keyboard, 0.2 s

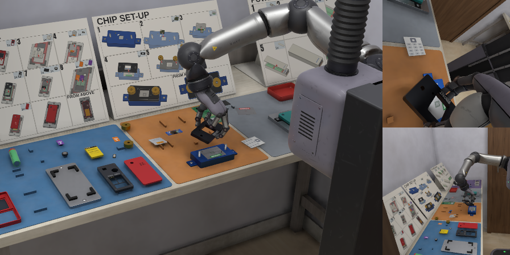R 78 796 1455, -20 97 9, 86 22 -45, 49, tips 13 8 105, 20 70 105, 5 70 105, -8 36 47. Base. Camera 872, 2 48 88, 100 -4 0

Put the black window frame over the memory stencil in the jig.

> d7 f7 s11 k4 e13 l4 x14
